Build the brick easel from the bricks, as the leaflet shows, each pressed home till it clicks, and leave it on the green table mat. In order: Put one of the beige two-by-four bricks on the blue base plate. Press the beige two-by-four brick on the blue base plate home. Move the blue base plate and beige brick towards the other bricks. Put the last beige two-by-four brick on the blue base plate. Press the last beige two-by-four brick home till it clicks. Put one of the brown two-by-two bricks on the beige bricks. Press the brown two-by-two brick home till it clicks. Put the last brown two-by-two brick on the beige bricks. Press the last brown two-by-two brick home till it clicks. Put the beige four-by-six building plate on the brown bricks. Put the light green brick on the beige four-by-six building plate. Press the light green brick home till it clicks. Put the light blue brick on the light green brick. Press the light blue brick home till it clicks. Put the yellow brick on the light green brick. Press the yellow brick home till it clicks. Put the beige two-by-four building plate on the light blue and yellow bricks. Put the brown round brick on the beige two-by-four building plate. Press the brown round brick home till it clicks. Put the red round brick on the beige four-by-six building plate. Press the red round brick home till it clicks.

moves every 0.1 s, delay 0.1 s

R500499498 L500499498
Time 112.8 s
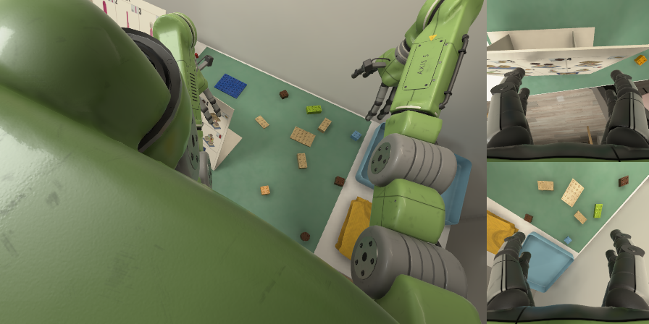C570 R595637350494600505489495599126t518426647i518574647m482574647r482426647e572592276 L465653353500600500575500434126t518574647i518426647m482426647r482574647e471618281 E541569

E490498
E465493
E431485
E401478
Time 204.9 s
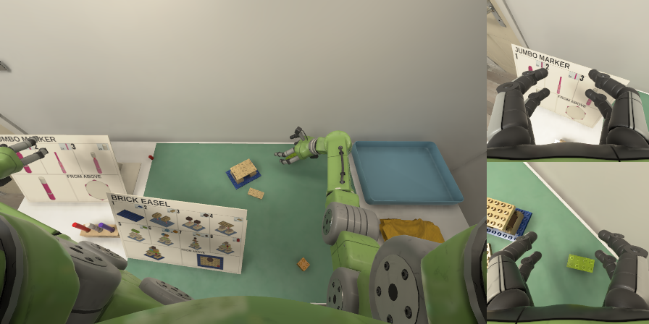C561 R550698374453575546567497574094t519445647i518555646m482554646r482446646e560627274 L347632331473557577594500533062t518539647i518461647m482461647r482539647e432614250 E500560

R520504506505515507500
R517507506504513506500
R510513503503508503500
R504516501
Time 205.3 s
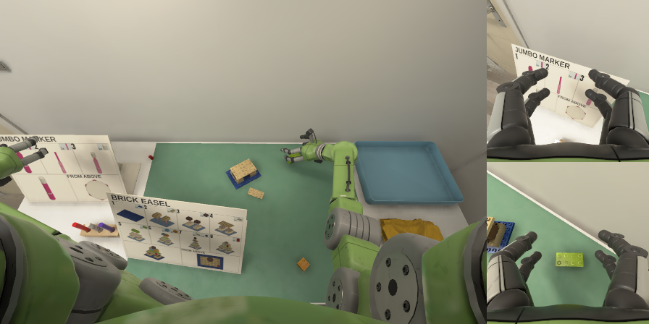C561 R558700377456567560581500559094t519445647i518555646m482554646r482446646e561630271 L347632331473557577594500533062t518539647i518461647m482461647r482539647e432614251 E500560

R501512499
R500504499
hold
hold
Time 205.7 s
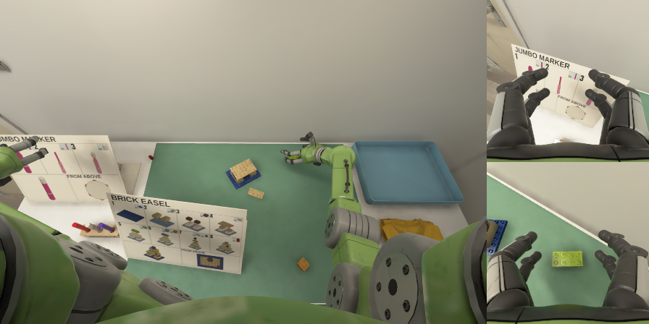C561 R558704377457567561582500558094t519445647i518555646m482554646r482446646e562631272 L347632331473557577594500533062t518539647i518461647m482461647r482539647e432614250 E500560

hold
hold
R500510499t500507500i500494500m500494500r500506500
R500519498t500513500i500488500m500488500r500512500
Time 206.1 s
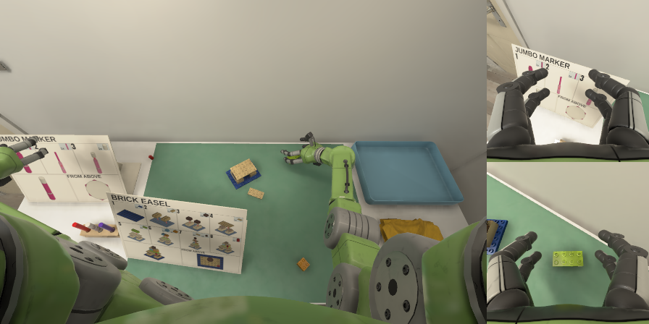C561 R558705377457567561582499558093t519445647i518555646m482554646r482446646e562631272 L347632331473557577594500533062t518539647i518461647m482461647r482539647e432614250 E500560

R500522498499500501500i500487500m500487500r500513500
R501518499i500488500m500488500r500512500
R501510499500500500500t500503500i500495500m500495500r500505500
Rt500503500i500495500m500496500r500504500
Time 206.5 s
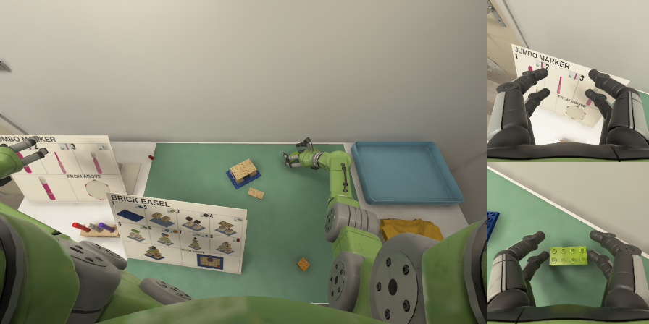C561 R558713377457567560581501558068t519458647i518541646m482541646r482459646e563632276 L347632331473557577594500533062t518539647i518461647m482461647r482539647e432614250 E500560

Rt500497500i500496500m500496500r500504500
Rt500504499i500485498m500484498r500516498
R500500499t500515497i500472493m500471493r500529493
Rt500526494i500463487m500459486r500541486
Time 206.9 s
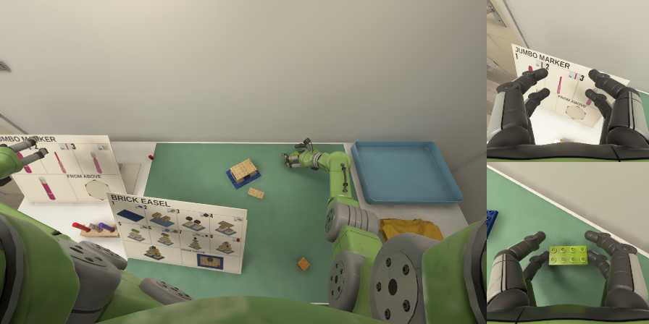C561 R558713377457567560581500558053t519461646i518530645m482537646r482463647e563633276 L347632331473557577594500533062t518539647i518461647m482461647r482539647e432614250 E500560

Rt500498501i500513502m500500501r500500501
Rt500489503m500500501r500500501
hold
R500499499m500498499r500502499
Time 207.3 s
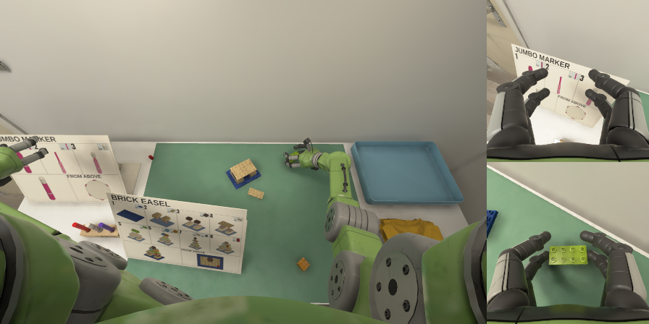C561 R558714377457567560581500558050t519465647i518531646m482539647r482461647e563633276 L347632331473557577594500533062t518539647i518461647m482461647r482539647e432614250 E500560

R500496499
R500491499
R501485499m500497500r500503500
R501481499m500497500
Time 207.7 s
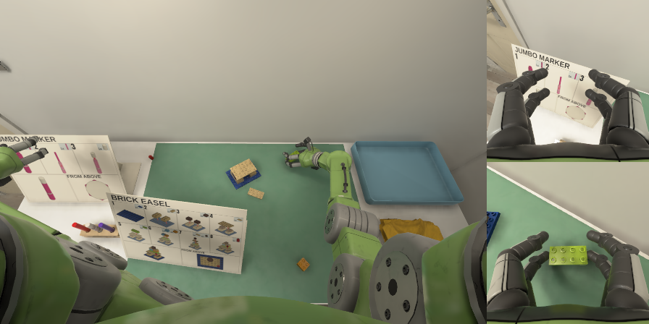C561 R558711376457567560581500558057t519463647i518537646m482539646r482461646e563632275 L347632331473557577594500533062t518539647i518461647m482461647r482539647e432614250 E500560

R500480500
R500483500m500496500r500504500
R500489500
hold
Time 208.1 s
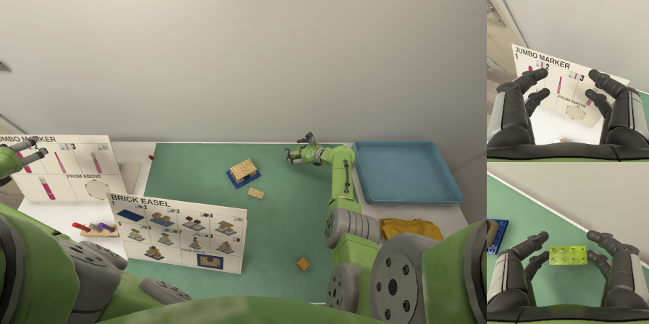C561 R558704377457567560582500558057t519463647i518537646m482538647r482462647e562631272 L347632331473557577594500533062t518539647i518461647m482461647r482539647e432614251 E500560

hold
Rm500495500r500505500
Rm500495499r500505499
R499499499
R489497501m500495499r500505499
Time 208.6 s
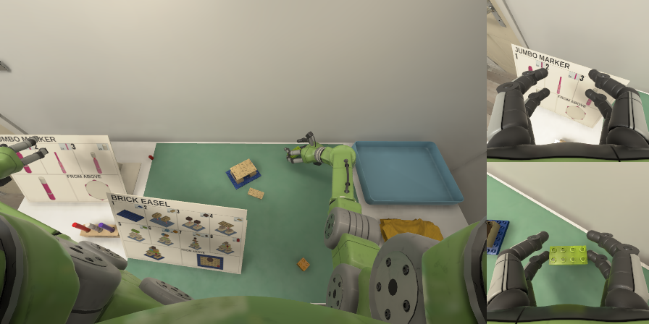C561 R558704377457567560581500558057t519463647i518537646m482538647r482462647e562631272 L347632331473557577594500533062t518539647i518461647m482461647r482539647e432614250 E500560

R476494504500501500500
R463492507500502500500m500494500r500506500
R453490508501502500500
R448488505501502500500
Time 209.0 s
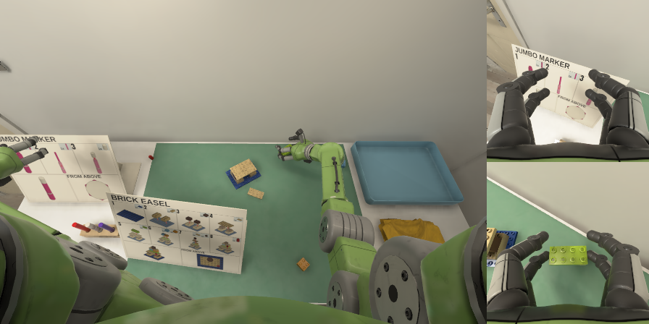C561 R548702379458567561582500557057t519463647i518537646m482538646r482462647e558631271 L347632331472557577594500534062t518539647i518461647m482461647r482539647e432614250 E500560

R447488498500502500500
R449488489500502500500m500493499r500507499
R451489481501502500500
R454490472501502501500
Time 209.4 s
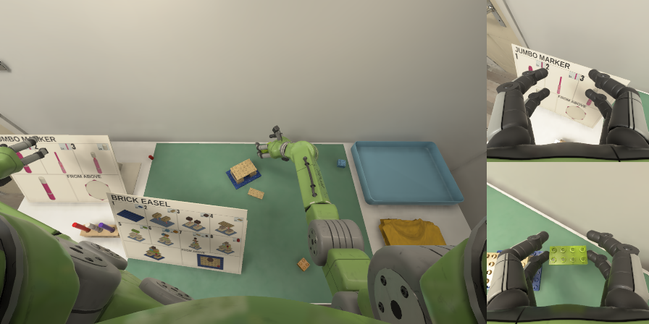C561 R524697378461568562584500554057t519463647i518537646m482538647r482462647e551630266 L347632331473557577594500534062t518539647i518461647m482461647r482539647e432614250 E500560

R456490468
R459491466500501501500m500493499r500507499
R463493469500501501500
R473500478500501501500r500508499
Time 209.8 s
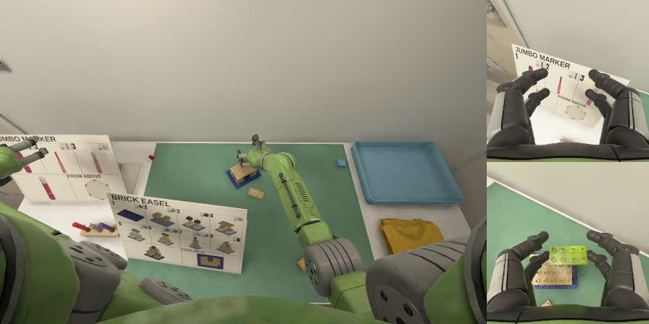C561 R505693365462567564586500551057t519463647i518537646m482538647r482462647e548628255 L347632331473557577594500534062t518539647i518461647m482461647r482539647e432614251 E500560

R484507487m500492499
R494509494
R499507498
R501504499
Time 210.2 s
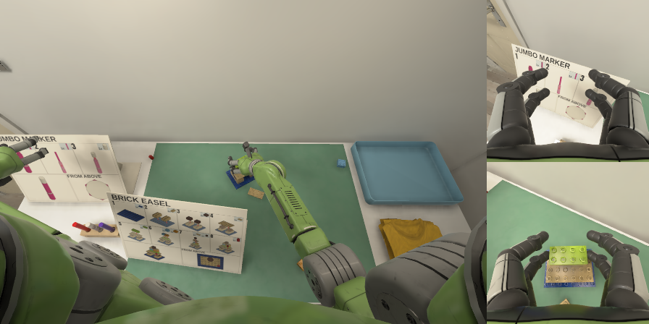C561 R499695360462567564586500551057t519463647i518537646m482538647r482462647e547628251 L347632331473557577594500533062t518539647i518461647m482461647r482539647e432614251 E500560

hold
R501501498
R501500499m500491499r500509499
hold
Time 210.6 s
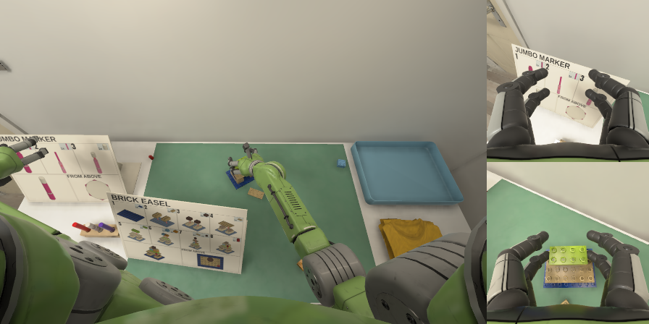C561 R499696360462567564586500551057t519463647i518537646m482538647r482462647e547628251 L347632331473557577594500533062t518539647i518461647m482461647r482539647e432614251 E500560

hold
hold
R502502500r500509499
R502505500r500509498
R501507500m500490498
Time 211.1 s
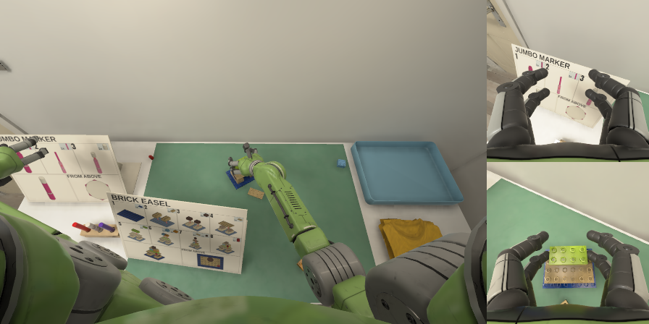C561 R499697360462567564586500551057t519463647i518537646m482538647r482462647e547628252 L347632331473557577594500533062t518539647i518461647m482461647r482539647e432614251 E500560

R501506500r500509498
R501506499r500510499
R501505498
R501502499
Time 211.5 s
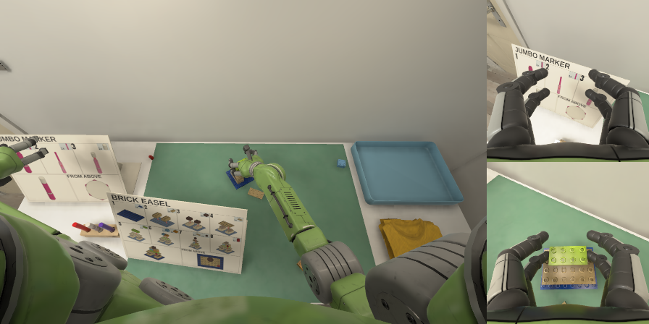C561 R499700361462567564586500551057t519463647i518537646m482537646r482462646e547629253 L347632331473557577594500533062t518539647i518461647m482461647r482539647e432614251 E500560

Rm500490499
hold
Rr500511499
Rt500497500i500503501m500493500r500508500
Rt500491499i500509500m500500501r500501500
Rt500492499i500508500m500501500r500500501
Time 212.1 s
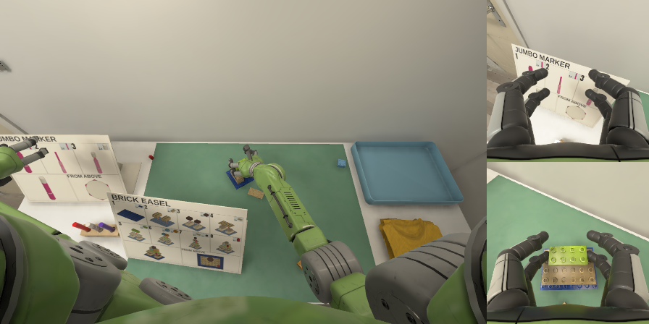C561 R499700361462567564586500551059t519463647i518538646m482537646r482462646e547630253 L347632331473557577594500533062t518539647i518461647m482461647r482539647e432614251 E500560

Rt500495500m500502500r500499500
R501500499m500503500r500498500
Rm500504500r500497499
Rm500505500r500496500
